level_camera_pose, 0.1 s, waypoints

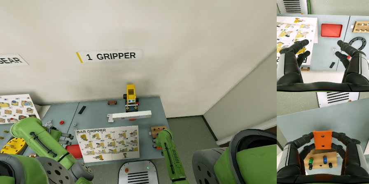R 177 892 178, 0 100 0, -100 0 6, 41, tips 18 -29 145, 18 29 145, -18 29 145, -18 -28 145. L -478 654 148, 0 100 0, -100 0 -8, 76, tips 18 46 147, 18 -46 146, -18 -46 146, -18 46 146. Base. Camera 1681, 0 75 66, 100 0 0
R544723295500600500400500506041t500500500i500500500m500500500r500500500 L380663287500600500400500492076t500500500i500500500m500500500r500500500 B500500500

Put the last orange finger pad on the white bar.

R544722295500600500400500506026t500526490i500462484m500462484r500538483 L380663287500600501400500492076 B500499500
